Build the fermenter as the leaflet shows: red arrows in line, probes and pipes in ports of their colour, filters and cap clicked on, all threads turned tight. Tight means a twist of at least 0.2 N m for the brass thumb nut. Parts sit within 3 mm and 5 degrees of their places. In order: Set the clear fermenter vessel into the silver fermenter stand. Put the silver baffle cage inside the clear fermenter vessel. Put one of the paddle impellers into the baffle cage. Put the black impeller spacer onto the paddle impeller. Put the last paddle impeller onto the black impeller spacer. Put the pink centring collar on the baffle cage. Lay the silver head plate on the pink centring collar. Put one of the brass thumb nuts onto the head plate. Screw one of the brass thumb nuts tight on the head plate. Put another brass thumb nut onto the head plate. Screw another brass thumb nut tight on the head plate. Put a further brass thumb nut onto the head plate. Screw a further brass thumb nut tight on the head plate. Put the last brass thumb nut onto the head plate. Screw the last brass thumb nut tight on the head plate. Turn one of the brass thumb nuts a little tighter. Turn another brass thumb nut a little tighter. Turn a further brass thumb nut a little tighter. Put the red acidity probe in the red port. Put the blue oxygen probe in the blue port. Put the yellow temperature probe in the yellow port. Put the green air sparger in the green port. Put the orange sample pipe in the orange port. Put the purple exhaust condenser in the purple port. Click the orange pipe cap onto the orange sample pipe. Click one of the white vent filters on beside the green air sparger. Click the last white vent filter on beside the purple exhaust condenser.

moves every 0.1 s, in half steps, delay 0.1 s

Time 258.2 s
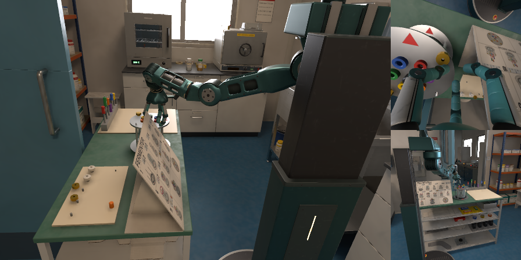C525 R461615517498599488483488402034t500477651i523513652m477513652e520566482

R509504524t500495502
R516502522t500493503
R518502515t500492503
hold
Rt500495502
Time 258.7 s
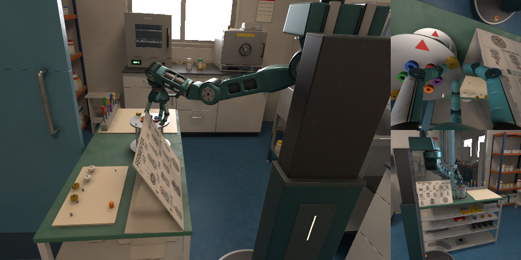C525 R462615521497599488484488402036t500474652i523513652m477513652e521566484

hold
R499500498t500499500
R499482498t500501500
R499456496t500502499
R497424491504498500500t500503499
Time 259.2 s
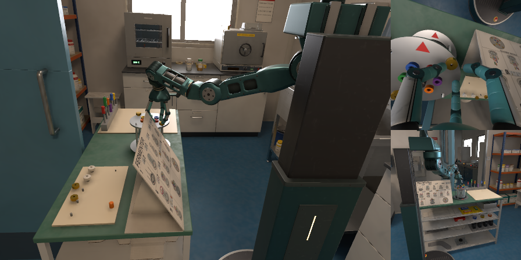C525 R463613521498599488483488402038t500470654i523513652m477513652e521566484

R495406481510496498500t500503499
R494398472514494497500
R493400470514494497500
R495420476512496498500
R498442482508498497500
